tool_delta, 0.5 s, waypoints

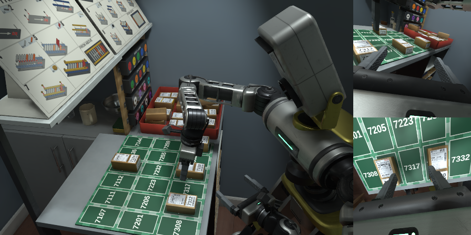R -3 681 728, -17 98 2, 17 1 98, 73. L 153 705 659, -54 0 84, 84 0 54, 110. Base. Camera 783, -3 54 84, 100 5 0

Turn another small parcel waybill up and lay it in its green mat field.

R497694483501500489500 L500500500500500500500
